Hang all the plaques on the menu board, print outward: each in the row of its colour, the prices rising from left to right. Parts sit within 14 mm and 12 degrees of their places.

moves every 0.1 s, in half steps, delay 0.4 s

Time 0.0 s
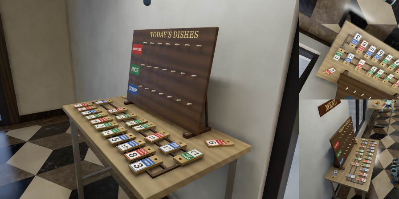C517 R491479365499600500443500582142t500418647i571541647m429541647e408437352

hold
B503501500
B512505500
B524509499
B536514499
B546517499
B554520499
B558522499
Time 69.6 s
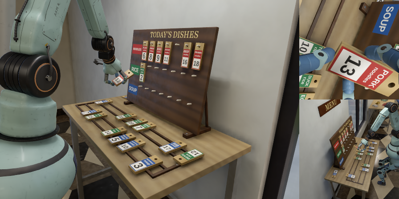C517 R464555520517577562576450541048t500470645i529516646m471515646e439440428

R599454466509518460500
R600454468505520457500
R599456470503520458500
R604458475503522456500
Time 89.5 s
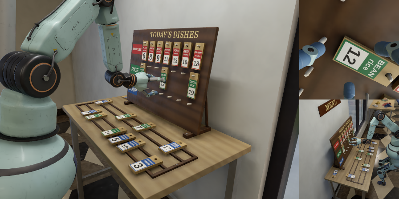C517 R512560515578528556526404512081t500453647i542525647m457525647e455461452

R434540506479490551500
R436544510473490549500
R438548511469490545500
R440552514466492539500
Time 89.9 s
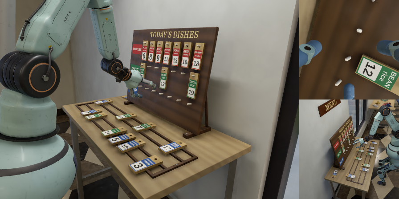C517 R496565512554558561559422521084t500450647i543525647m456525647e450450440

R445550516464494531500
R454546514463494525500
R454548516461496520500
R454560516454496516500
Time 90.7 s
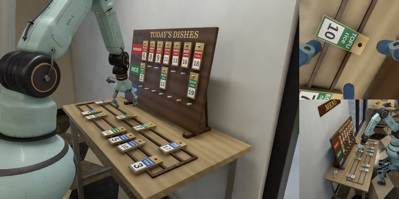C517 R472585515507595530585478548084t500450647i543525647m456525647e450456450

hold
hold
R498520501t500504500i497498500m503499500
R498538501t500512500i490494500m511494500
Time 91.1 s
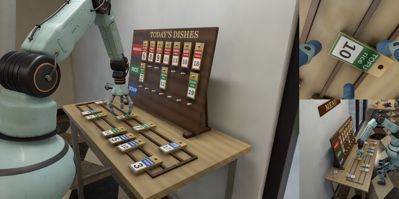C517 R465597517500600500585500553084t500450647i543525647m456525647e450468462

R500540500i490494500
R500532500t500512500i490494500m511494500
R500520500t500508500i490494500m510494500
R500512500t500505499i494497499m506497499
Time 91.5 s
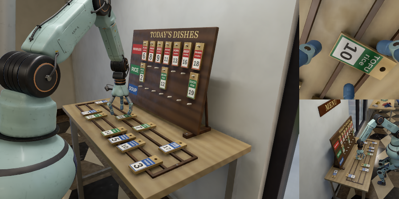C517 R465599517500600499585500553083t500451647i543525647m456525647e450469464

Rt500505500i496498500m501500500
Rt500506498i493497498m507497498
Rt500512496i486493495m515492495
Rt500515494i480489492m522488491
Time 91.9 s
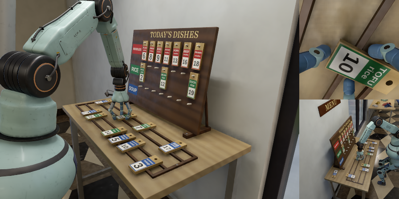C517 R464606517500600499585501553056t500465647i532518647m469518647e451474467

Rt500514495i480489492
Rt500512496m521490492
R500496500t500508498i479493493m521493493
R500482500505500502500i478494492
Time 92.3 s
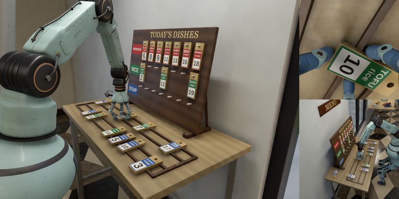C517 R464606517500600499585500553051t500469646i530517646m470517647e451474467

R502462499513500500500m521494492
R510442497530502498500
R520428499546502493500t500507497i480495493m520496493
R531424500553502485500t500506498i481496494m520497494
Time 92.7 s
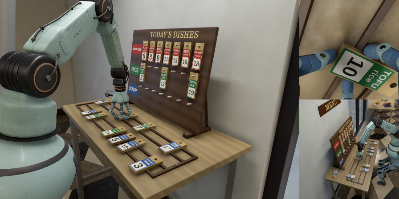C517 R465606517500600499585500553045t500473645i529514646m471514646e451474467

R535428503549502478500t500505498i481497494m519497494
R537436506542504472500m519497494
R538442505536504469500t500504499
R544448507531504464500
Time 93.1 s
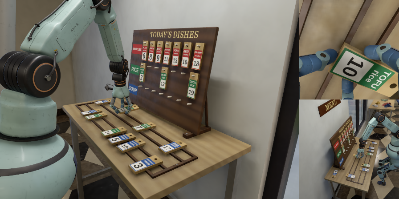C517 R466597517501599516585491551045t500474645i529514646m471514646e450462457

R546446511530506458500m520497494
R547450512526508453500t500503499i481497494
R547452514520510450500t500502499m519498494
R548456516515512450500
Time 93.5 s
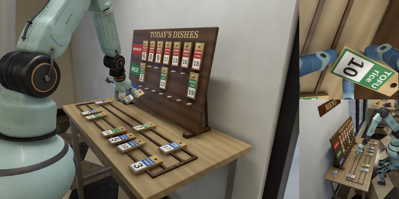C517 R474582519518586548582460541045t500474645i529515646m471515646e448453446

R550462520512514447500t500501499i482498494
R554468522509516446500t500502500i481498494m520498494
R553476525506518445500t500503499i478496492m523496492
R540486522503516458500t500504499i475495491m525495491
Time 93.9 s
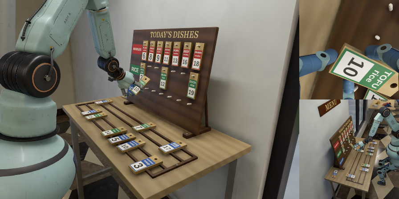C517 R486569522548562562562426526046t500474645i529515646m471515646e447452446

R525496519502512472500t500503499i478497493m522497493
R513500512501508484500t500502499i479497493
Rt500501499i479498493m521498493
Rt500501500
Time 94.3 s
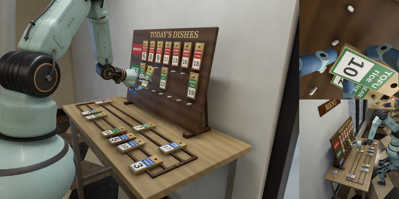C517 R498561526574534559531406515046t500474645i529516646m471516646e447460455

Rm521497493
Rt500503500i476496492m524496492
R506504504502500499500i477497492m523497492
R513508509504500498500t500502500i478497493m522497493
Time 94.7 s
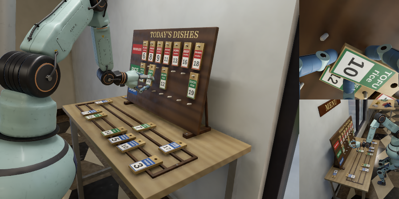C517 R502560528581523554519403513046t500474645i529516646m471516646e447465461

R521508514t500500499i480498494m520498494
R523506515i482498494m519498494
R521504516t500499500i483498495m517498495
R518504513t500501500i481498494m519498494
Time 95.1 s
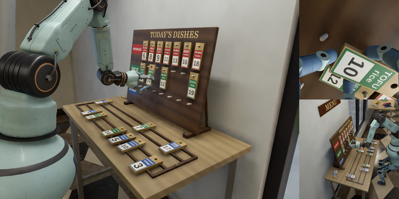C517 R503560528581523554519403513046t500474645i529516646m471516646e447466461

R513502509t500504499i475494491m525494491
Rt500509496i481490493m519490493
Rt500508497i482491494m518490493
Rt500506498i483492494m517492494
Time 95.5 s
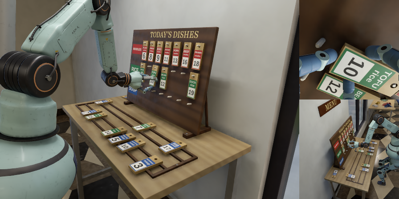C517 R507561532581522554518402512046t500473645i529516646m471516646e450469463

Rt500505498i485494495m515494495
Rt500502499i494498498m507498498
R497500499t500499500i501500500m500501500
R496500497t500498500i502502500m498502500
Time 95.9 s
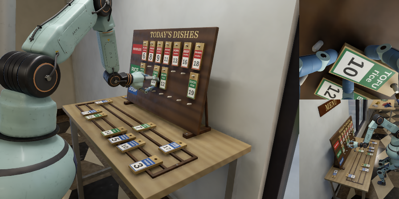C517 R509562533581522554518402512045t500474645i529515646m471514646e451469463

R494500496t500496500i504502500m496502500
R483496488501498502500t500483501i512508500m488508500
R464494478500496509500t500480501i515510500m486510500
R437498473500488527500t500483501i509507500m490508500
R416504475501480547500t500491501
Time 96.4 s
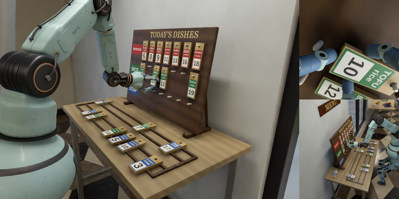C517 R508561532581522554518402512049t500472645i532516646m469516646e450469463

R403512481500476558500
R396518489497476562500
R390526495491478563500t500499500
R388530500486480561500
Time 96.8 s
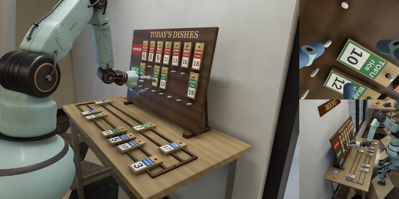C517 R498561528574532559531406513082t500453646i544524646m457524646e447463459

R388534505480482557500
R388536509473484554500
R389538511468484547500
R386542515463484541500
